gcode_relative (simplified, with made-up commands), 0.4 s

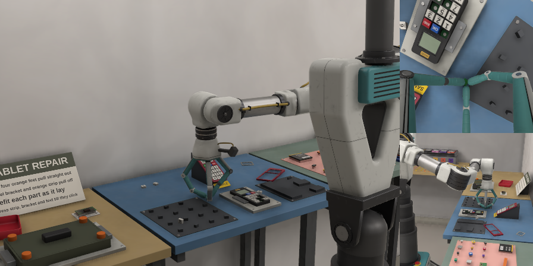R 526 -5 -14, 0 -3 -100, 6 100 -3, 9, tips 0 -10 167, 10 5 168, -10 5 168. Base. Camera -651 942 608, 76 -59 -26, -62 -79 -1

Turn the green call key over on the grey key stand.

G91 G1 X0.2 Y0.3 Z-3.4 A-1.8 B0.6 C0.6 S0.0
